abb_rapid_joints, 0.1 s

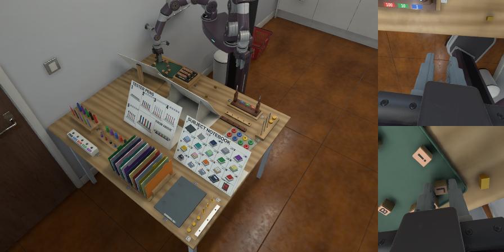R joints 0 56 27 68 1 29 -9, 516 -191 29, 0 0 -100, 15 -99 0, 25. L joints 72 -2 19 129 -1 34 -51, 138 431 269, -1 0 -100, 35 -94 -1, 23. Torso joints 794. Base. Camera 1013 1646 1420, -24 -59 -77, -91 41 -3
T_ROB_R: MoveAbsJ [0.5,55.8,26.8,68.4,0.7,28.7,-9.4], vmax, fine, tool0;
T_ROB_R: g_MoveTo 25.1;
T_ROB_L: MoveAbsJ [71.8,-2.0,18.8,129.3,-1.2,34.0,-50.6], vmax, fine, tool0;
T_ROB_L: g_MoveTo 23.1;
Set_torso [794.4];
Set_base [0.0,0.0,0.0];

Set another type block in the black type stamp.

T_ROB_R: MoveAbsJ [0.5,55.8,26.8,68.4,0.6,28.8,-10.0], vmax, fine, tool0;
T_ROB_R: g_MoveTo 13.1;
T_ROB_L: MoveAbsJ [71.7,-2.0,18.8,129.3,-1.2,34.0,-50.5], vmax, fine, tool0;
